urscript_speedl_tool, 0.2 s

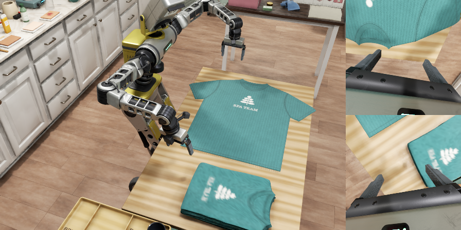R 18 1057 1039, 25 96 11, 79 -14 -60, 110. L 347 1065 1814, 0 100 0, -90 0 44, 110. Base. Camera 2048, -1 64 77, 100 1 0

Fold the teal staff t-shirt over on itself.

speedl(in_tool([0.123, -0.054, 0.193, 0.34, 0.06, 0.02]), a=5) # right
rq_move(0) # right
speedl(in_tool([0.000, 0.000, 0.000, 0.00, 0.00, 0.00]), a=5) # left
rq_move(0) # left
set_base([0.000, 0.000, 0.00])
